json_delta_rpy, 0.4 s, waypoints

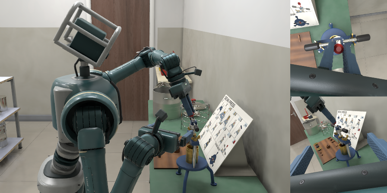R 301 -279 324, 60 79 -7, 80 -61 -3, 110. L 430 -63 311, 36 -22 -91, -51 -86 0, 19. Base. Camera 88 -1098 655, 15 96 -26, 99 -15 0

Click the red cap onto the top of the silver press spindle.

{"left": {"position": {"x": 7.9, "y": -4.0, "z": -6.1}, "rotation": {"roll": 0.0, "pitch": 0.0, "yaw": -0.5}, "grip": 0.00}, "base": {"forward": 0.0, "left": -0.1, "turn_left": 0.0}}
